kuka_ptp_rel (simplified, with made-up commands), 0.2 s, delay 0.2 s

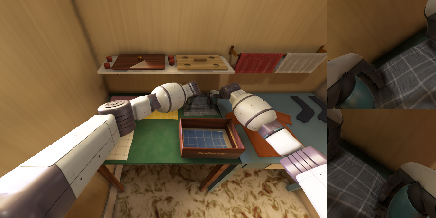R joints 62 38 -39 73 38 -57 20, 881 -365 20, 1 0 -100, 100 0 1, 37, tips 22 33 152, 30 88 154, 6 92 154. L joints 86 -1 -83 53 32 -61 66, 887 -184 20, 1 1 -100, -100 0 -1, 74, tips 21 -9 153, 30 -103 154, 6 -103 154. Torso joints 495. Base. Head 0 46. Camera 186 0 683, 70 0 -72, 0 -100 0

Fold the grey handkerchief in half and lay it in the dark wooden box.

R: GRIP(41.1)
R: SET_thumb({thumb_x 0.0, thumb_y -1.7, thumb_z 0.3})
R: SET_middle({middle_x 0.0, middle_y -1.1, middle_z -0.4})
L: GRIP(68.0)
L: SET_thumb({thumb_x 1.0, thumb_y -1.2, thumb_z 0.3})
